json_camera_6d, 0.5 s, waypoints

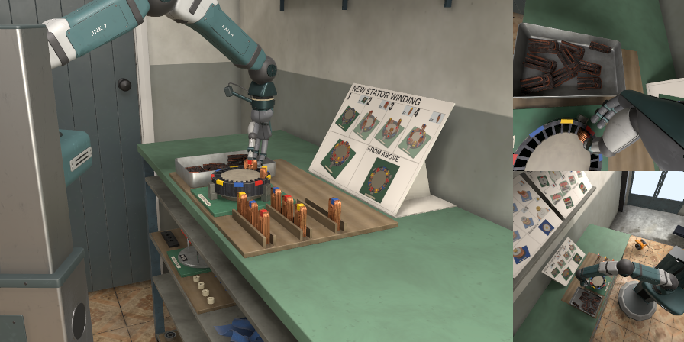R -8 -32 1361, -20 93 -31, 28 35 89, 28, tips 15 24 125, 24 67 125, 6 67 125. Base. Camera 462, -1 -96 -29
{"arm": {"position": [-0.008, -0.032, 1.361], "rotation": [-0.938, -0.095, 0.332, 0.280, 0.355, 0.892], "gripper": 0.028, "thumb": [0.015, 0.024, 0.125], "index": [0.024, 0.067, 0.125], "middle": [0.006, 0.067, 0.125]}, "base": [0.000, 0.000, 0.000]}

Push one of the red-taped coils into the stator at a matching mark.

{"arm": {"position": [-0.002, -0.065, 1.338], "rotation": [-0.925, -0.106, 0.365, 0.307, 0.359, 0.882], "gripper": 0.029, "thumb": [0.016, 0.026, 0.124], "index": [0.024, 0.070, 0.125], "middle": [0.006, 0.069, 0.125]}, "base": [0.000, 0.000, 0.000]}
